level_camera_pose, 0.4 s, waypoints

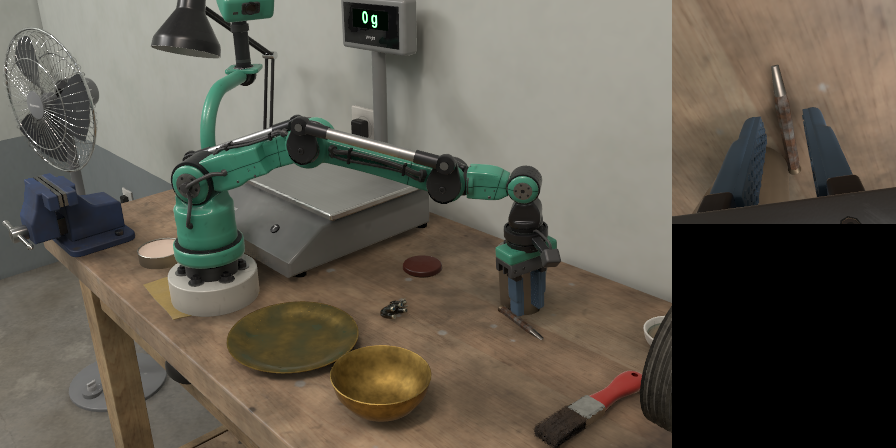R 242 520 892, 8 100 2, -91 8 -41, 24. Camera 571, -2 40 92, 100 5 0
R561630473508600502409508459024

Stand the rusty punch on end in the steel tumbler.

R562639473508600502410508458024
